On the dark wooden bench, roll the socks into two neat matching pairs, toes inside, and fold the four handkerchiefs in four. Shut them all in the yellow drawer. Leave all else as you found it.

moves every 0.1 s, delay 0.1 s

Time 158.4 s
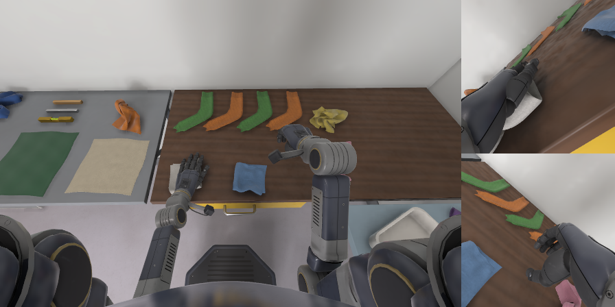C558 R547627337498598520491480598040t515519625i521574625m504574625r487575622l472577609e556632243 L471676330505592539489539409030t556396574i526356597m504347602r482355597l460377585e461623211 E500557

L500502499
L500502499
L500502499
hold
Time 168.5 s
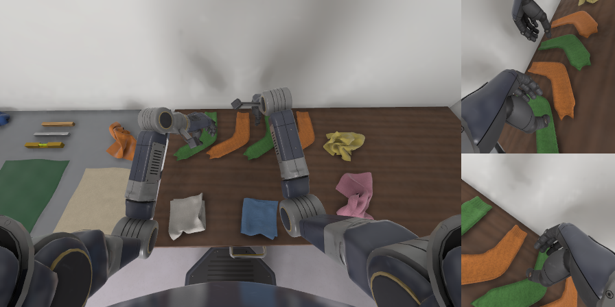C558 R523638380500600508497492600040t515519625i521574625m504574625r487575622l472577609e543623282 L478642356506600508429510430040t515481625i521426625m504426625r487425622l472423609e439629269 E500557

R490509521498502500500 L514507502498508502500
R491509519498501500500 L512507501498509502500
R492508517498502500500 L510507501498509502500
R493509516498502500500 L508508501498508502500
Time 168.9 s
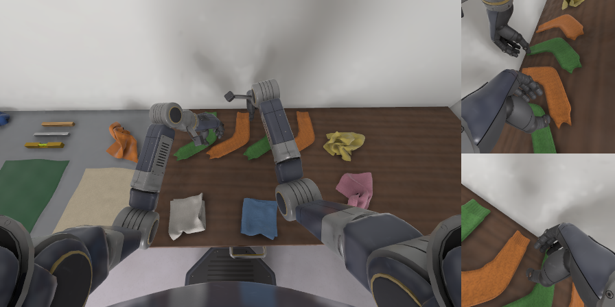C558 R519643389500600503500497600040t515519625i521574625m504574625r487575622l472577609e540617289 L483646357503600504420505440040t515481625i521426625m504426625r487425622l472423609e439627274 E500557

R493509514498501500500 L506507501498507502500
R494508512499501500500 L504507500498507502500
R495508509499502500500 L503506500498506501500
R496508508 L501506499499505501500
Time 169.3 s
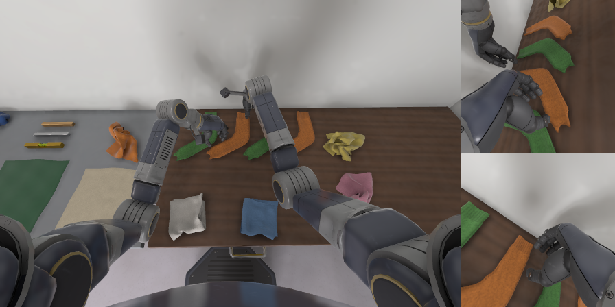C558 R516647395500600500502500600040t515519625i521574625m504574625r487575622l472577609e538612294 L485649357501600500414501449040t515481625i521426625m504426625r487425622l472423609e439625278 E500557

R497508506 L500506499
R497507505500500500500 L500506499
R497508504 L500506499
R498507504 L500506499
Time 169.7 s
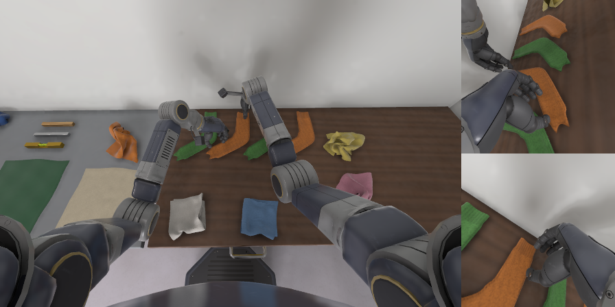C558 R514651398500600500503500600040t515519625i521574625m504574625r487575622l472577609e538609297 L485652357500600500413500451040t515481625i521426625m504426625r487425622l472423609e439625277 E500557

R498507503 L500506499
R498507502 L500505499
R499506502 L501505499
R499505502 L501504499
